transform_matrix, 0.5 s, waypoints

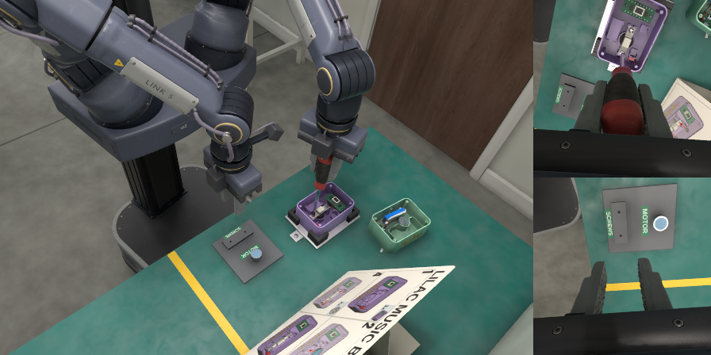R 430 -175 962, -1 0 -100, 99 -16 -1, 30. L 528 -22 1002, 0 0 -100, 99 12 0, 29. Base. Camera 769 -506 1624, -39 49 -78, 75 66 4
right matrix: 0.161 0.987 -0.008 0.430 0.987 -0.161 0.002 -0.175 0.001 -0.008 -1.000 0.962; gripper: 0.030
left matrix: -0.122 0.993 0.000 0.528 0.993 0.122 -0.004 -0.022 -0.004 0.000 -1.000 1.002; gripper: 0.029
base: 0.000 0.000 0.000

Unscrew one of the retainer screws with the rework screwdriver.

left matrix: -0.794 0.608 -0.001 0.526 0.608 0.794 -0.003 -0.024 -0.001 -0.003 -1.000 0.999; gripper: 0.000
